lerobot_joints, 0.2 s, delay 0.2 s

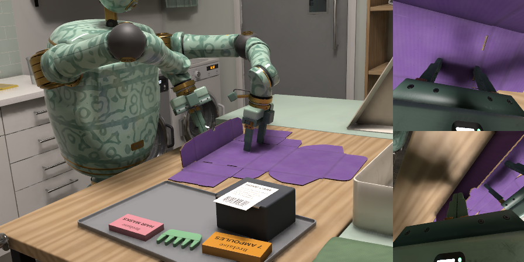R joints 116 5 -107 119 -134 93 -52, 405 25 69, 40 2 -91, 57 78 27, 0. L joints 102 25 -104 83 -108 99 -152, 519 128 16, -18 -1 -98, -5 100 0, 75. Torso joints 265. Base. Camera 1247 -1115 459, -58 77 -26, 80 59 -6
{"right_j1.pos": 116.2, "right_j2.pos": 5.2, "right_j3.pos": -107.1, "right_j4.pos": 119.3, "right_j5.pos": -134.4, "right_j6.pos": 92.9, "right_j7.pos": -52.0, "right_grip.pos": 0, "left_j1.pos": 102.1, "left_j2.pos": 25.2, "left_j3.pos": -103.8, "left_j4.pos": 82.8, "left_j5.pos": -108.4, "left_j6.pos": 99.2, "left_j7.pos": -152.2, "left_grip.pos": 68, "t1.pos": 264.7, "forward.pos": 0.0, "left.pos": 0.0, "turn_left.pos": 0.0}

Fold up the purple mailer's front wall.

{"right_j1.pos": 118.1, "right_j2.pos": 4.9, "right_j3.pos": -112.0, "right_j4.pos": 113.0, "right_j5.pos": -129.7, "right_j6.pos": 84.1, "right_j7.pos": -82.2, "right_grip.pos": 5, "left_j1.pos": 101.0, "left_j2.pos": 24.4, "left_j3.pos": -104.4, "left_j4.pos": 81.5, "left_j5.pos": -108.7, "left_j6.pos": 98.7, "left_j7.pos": -152.4, "left_grip.pos": 69, "t1.pos": 264.8, "forward.pos": 0.0, "left.pos": -0.1, "turn_left.pos": 0.0}
